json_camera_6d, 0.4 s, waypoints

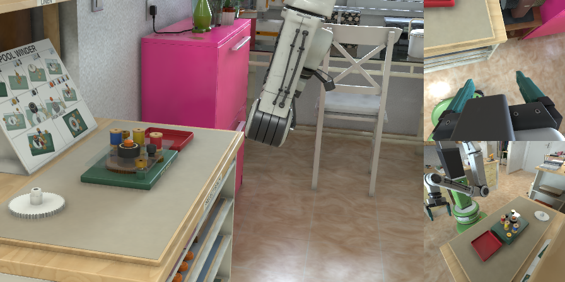R 200 -95 1697, -33 75 58, 27 -51 82, 94. Base. Camera 554, 3 -95 -32
{"arm": {"position": [0.200, -0.095, 1.697], "rotation": [-0.904, -0.427, 0.032, 0.271, -0.511, 0.816], "gripper": 0.094}, "base": [0.000, 0.000, 0.000]}

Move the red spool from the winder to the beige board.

{"arm": {"position": [0.124, -0.059, 1.647], "rotation": [-0.908, -0.419, 0.013, 0.202, -0.411, 0.889], "gripper": 0.094}, "base": [0.000, 0.000, 0.000]}
